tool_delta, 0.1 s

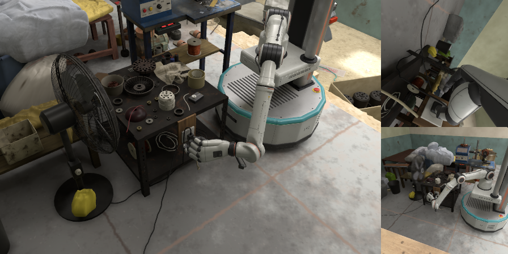R 25 1134 1118, -61 20 77, -79 -1 -62, 28, tips 21 33 176, 21 102 178, 9 62 105, -14 58 93, -31 56 84. Camera 1447, 1 68 73, 100 -1 0

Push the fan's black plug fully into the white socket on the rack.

R500513508499500500499t500500500i500499500m500500500r500500501l500500501
